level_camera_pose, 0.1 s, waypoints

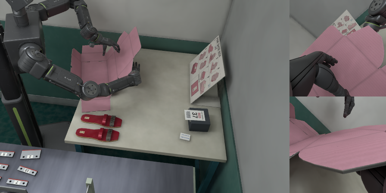R -18 1157 1328, -2 91 41, -5 -42 91, 24, tips 47 87 63, 22 120 81, 4 126 89, -15 122 82, -34 103 71. L -155 1037 1398, 20 98 4, -97 21 -16, 81, tips 12 10 103, 17 -88 105, 3 -90 105, -11 -90 102, -24 -88 86. Base. Camera 2045, 4 71 70, 100 -6 0
R495789582498591541495458591024t500500500i500500500m500500500r500500500l500500500 L461759600520598504403521484081t500500500i500500500m500500500r500500500l500500500 B500500500

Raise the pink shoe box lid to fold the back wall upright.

R495789582498591541495459591023i501500500m500501498 L479744595523597506406524477081t500499501i500499499
